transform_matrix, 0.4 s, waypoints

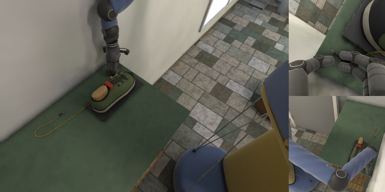R 737 -463 5, 0 0 -100, 14 99 0, 11, tips 0 -18 159, 15 16 160, -15 15 160. Base. Camera 585 218 792, -2 -54 -84, -100 -4 5
matrix: -0.990 0.143 0.002 0.737 0.143 0.990 0.005 -0.463 -0.001 0.005 -1.000 0.005; gripper: 0.011; thumb: 0.000 -0.018 0.159; index: 0.015 0.016 0.160; middle: -0.015 0.015 0.160
base: 0.000 0.000 0.000

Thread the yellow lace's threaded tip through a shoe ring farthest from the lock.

matrix: -0.991 0.134 0.001 0.739 0.134 0.991 0.006 -0.462 0.000 0.006 -1.000 0.016; middle: -0.015 0.016 0.160
